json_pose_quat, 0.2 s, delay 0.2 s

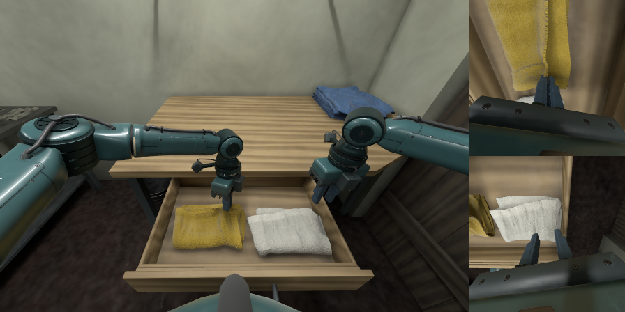R 412 -230 813, 0 5 -100, 19 -98 -5, 29. L 445 22 733, -15 3 -99, 93 -34 -15, 3. Base. Head 0 38. Camera 116 0 1181, 79 0 -62, 0 -100 0
{"right": {"position": [0.412, -0.230, 0.813], "rotation": [0.024, -0.995, -0.096, -0.003], "gripper": 0.029}, "left": {"position": [0.445, 0.022, 0.733], "rotation": [0.055, -0.816, -0.573, 0.052], "gripper": 0.003}, "base": [0.000, 0.000, 0.000], "head": [0.002, 0.663]}

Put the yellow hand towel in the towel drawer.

{"right": {"position": [0.412, -0.231, 0.812]}, "left": {"position": [0.461, 0.013, 0.718], "rotation": [0.073, -0.773, -0.627, 0.060], "gripper": 0.002}}
